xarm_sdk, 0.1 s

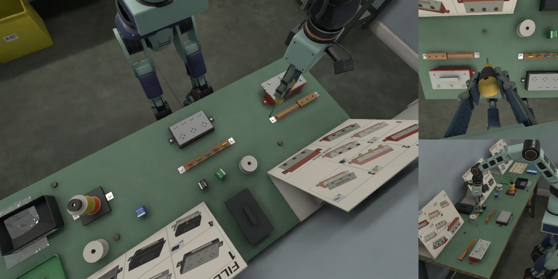R 532 147 240, 4 1 -100, 23 -97 0, 31. Base. Camera 681 -218 701, -26 21 -94, 52 85 5
arm.set_servo_cartesian([532.5, 147.3, 240.2, -179.8, -2.5, 13.5])
arm.set_gripper_position(188)
base.move(0.0, 0.0, 0.0)

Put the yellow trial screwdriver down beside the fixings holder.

arm.set_servo_cartesian([538.0, 143.3, 205.8, -179.6, -12.3, 18.5])
arm.set_gripper_position(152)
base.move(0.1, 0.0, 0.0)
